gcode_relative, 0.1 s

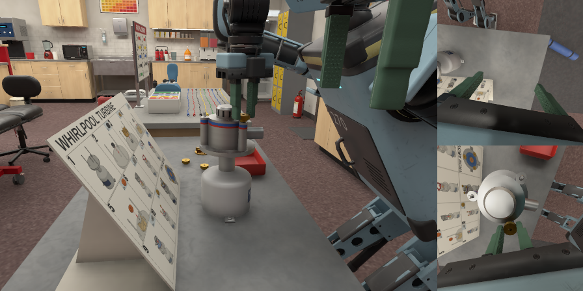R 376 95 249, -1 0 -100, -84 -54 0, 27. L 295 417 348, 0 0 -100, 0 100 0, 110. Base. Camera 408 682 375, 3 -95 -32, -100 -4 1

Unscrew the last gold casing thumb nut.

T1 G91 G1 X0.4 Y0.1 Z0.1 A0.1 B0.0 C11.2 S16.0
